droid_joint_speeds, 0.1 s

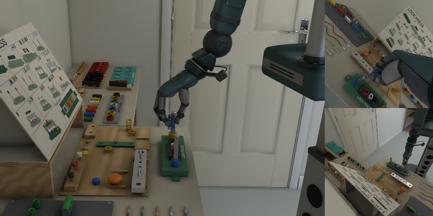R joints -82 37 130 -24 0, 111 463 154, 1 1 -100, 14 99 1, 12, tips 16 34 124, 24 60 125, 6 61 125. Torso joints 770. Base. Camera -768 759 558, 89 -27 -37, -28 -96 3

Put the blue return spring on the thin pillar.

[-0.06, 0.00, 0.04, -0.04, 0.05, 1.00, 0.000, 0.000, 0.000, 0.000, 0.000, 0.000, 0.000, 0.000, 0.000, 0.000, 0.000, 0.000, 0.00]
